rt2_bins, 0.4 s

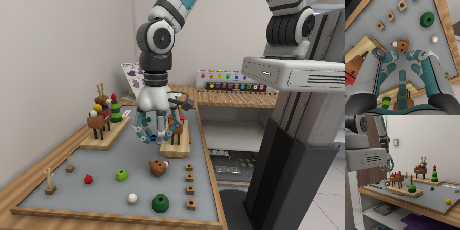R 504 281 1015, 0 -1 -100, 100 1 0, 39, tips 0 -25 146, 23 -7 146, 17 23 146, -17 24 146, -22 -7 145. Base. Camera 444 677 1249, 4 -92 -39, -100 -6 3

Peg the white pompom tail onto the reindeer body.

0 153 185 97 128 129 130 202 128 129 128 128 128 129 127 127 128 129 127 128 127 128 129 128 128 128
